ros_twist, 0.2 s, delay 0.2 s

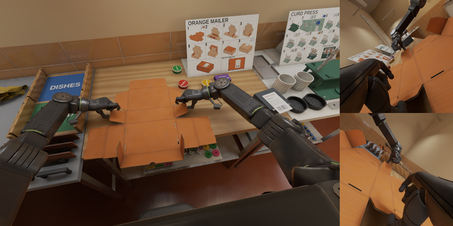R 563 -151 48, 4 46 -89, 21 86 46, 30, tips 12 10 90, 13 70 92, 5 37 63, -8 34 56, -18 33 50. L 577 170 48, 0 -47 -88, -13 88 -46, 31, tips 12 -10 90, 13 -70 92, 6 -37 62, -8 -34 56, -18 -33 50. Base. Head -10 54. Camera 123 -13 625, 58 -10 -81, -17 -98 0

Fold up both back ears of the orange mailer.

right_twist: {linear: {x: 0.009, y: 0.056, z: 0.042}, angular: {x: 0.07, y: -0.06, z: 0.14}}
right_gripper: {position: 0.028}
right_thumb: {thumb_x: 0.003, thumb_y: -0.007, thumb_z: 0.002}
right_index: {index_x: 0.000, index_y: 0.000, index_z: 0.000}
right_middle: {middle_x: 0.000, middle_y: 0.000, middle_z: 0.000}
right_ring: {ring_x: 0.000, ring_y: 0.000, ring_z: 0.000}
right_little: {little_x: 0.000, little_y: 0.000, little_z: 0.000}
left_twist: {linear: {x: 0.006, y: -0.053, z: 0.044}, angular: {x: -0.04, y: -0.05, z: -0.11}}
left_gripper: {position: 0.027}
left_thumb: {thumb_x: 0.001, thumb_y: 0.005, thumb_z: -0.002}
left_index: {index_x: 0.000, index_y: 0.000, index_z: 0.000}
left_middle: {middle_x: 0.000, middle_y: 0.000, middle_z: 0.000}
left_ring: {ring_x: 0.000, ring_y: 0.000, ring_z: 0.000}
left_little: {little_x: 0.000, little_y: 0.000, little_z: 0.000}
cmd_vel: {linear: {x: 0.000, y: 0.000}, angular: {z: 0.00}}
head: {pan: 0.00, tilt: 0.00}
